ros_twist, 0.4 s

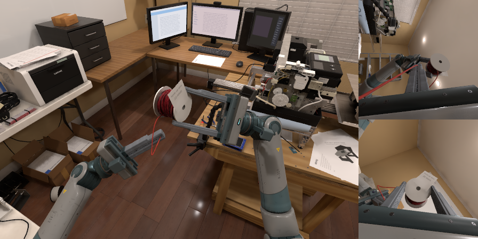R 500 -157 471, 18 91 37, 45 -41 79, 73. L 535 -103 359, -7 -89 45, 29 41 86, 0. Head -18 39. Camera 136 -28 747, 73 -25 -63, -32 -95 0

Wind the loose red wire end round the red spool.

right_twist: {linear: {x: -0.021, y: 0.017, z: 0.043}, angular: {x: 0.23, y: 0.39, z: 0.39}}
right_gripper: {position: 0.064}
left_twist: {linear: {x: -0.102, y: 0.056, z: 0.084}, angular: {x: -0.27, y: -0.58, z: -0.15}}
left_gripper: {position: 0.000}
head: {pan: 0.00, tilt: 0.00}
